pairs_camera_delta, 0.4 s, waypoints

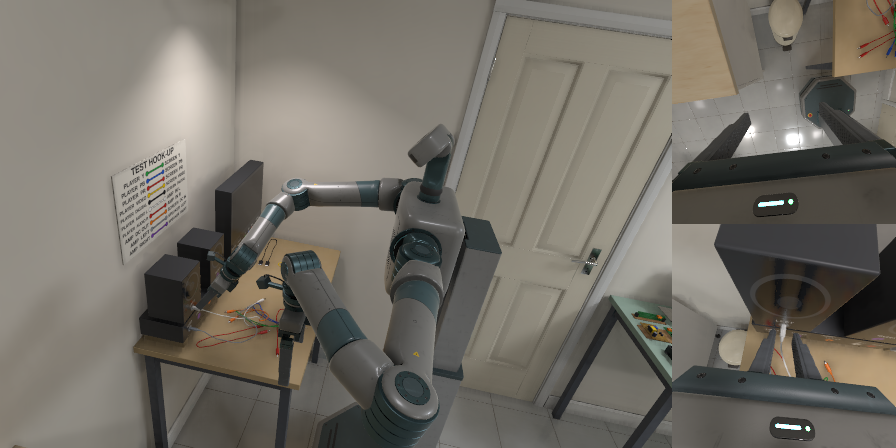R -465 273 1421, -65 63 43, 16 -44 89, 30. L -106 321 975, -13 88 46, 16 -44 88, 128. Base. Camera 1918, 13 -88 -46

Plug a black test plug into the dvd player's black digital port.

R: position x=+105 y=-50 z=+111 rotation rx=+2.1 ry=-13.8 rz=-9.3 | L: position x=+0 y=-1 z=+0 rotation rx=-0.1 ry=+0.0 rz=+0.0 | base forward=+0 left=+0 turn_left=+0.0
